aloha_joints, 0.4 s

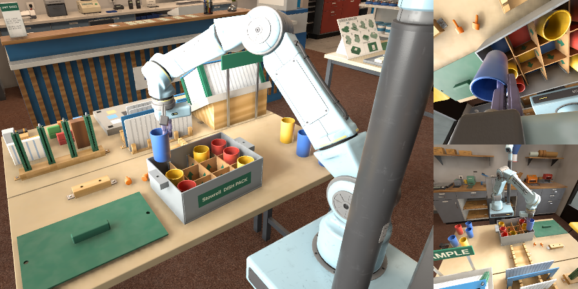R joints -7 39 25 84 -37 72 26, 590 216 205, 0 1 -100, -19 -98 -1, 3. Torso joints 513. Base. Camera -241 535 661, 75 -44 -50, -53 -85 -3
[-0.121, 0.675, 0.431, 1.457, -0.640, 1.261, 0.452, 0.04, 0.513, 0.000, 0.000, 0.000]

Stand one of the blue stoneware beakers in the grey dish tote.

[-0.130, 0.735, 0.410, 1.521, -0.623, 1.113, 0.525, 0.00, 0.513, 0.000, 0.000, 0.000]
